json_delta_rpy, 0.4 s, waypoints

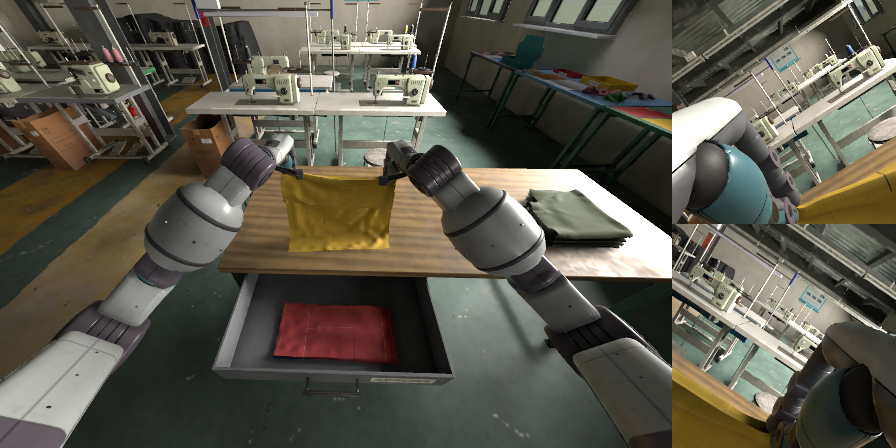R 804 -169 1080, 49 4 -87, 87 6 49, 0, tips 19 47 153, 30 59 154, 4 60 154. L 807 143 1098, 50 -4 -86, -86 6 -51, 0, tips 20 -48 153, 30 -60 154, 4 -58 153. Base. Head 0 45. Camera 183 0 1472, 71 0 -71, 0 -100 0

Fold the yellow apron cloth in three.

{"right": {"position": {"x": 44.6, "y": 3.0, "z": -38.0}, "rotation": {"roll": -0.1, "pitch": -0.3, "yaw": 2.6}, "thumb": {"thumb_x": 6.6, "thumb_y": 38.3, "thumb_z": -18.0}, "index": {"index_x": -2.0, "index_y": -22.8, "index_z": -11.6}, "middle": {"middle_x": 2.9, "middle_y": -10.1, "middle_z": -5.6}}, "left": {"position": {"x": 38.3, "y": 3.0, "z": -38.6}, "rotation": {"roll": -0.2, "pitch": -0.3, "yaw": 2.4}, "thumb": {"thumb_x": 6.2, "thumb_y": -37.7, "thumb_z": -18.1}, "index": {"index_x": -1.4, "index_y": 24.1, "index_z": -12.1}, "middle": {"middle_x": 2.5, "middle_y": 9.3, "middle_z": -5.5}}, "base": {"forward": 0.1, "left": 0.1, "turn_left": 0.0}}
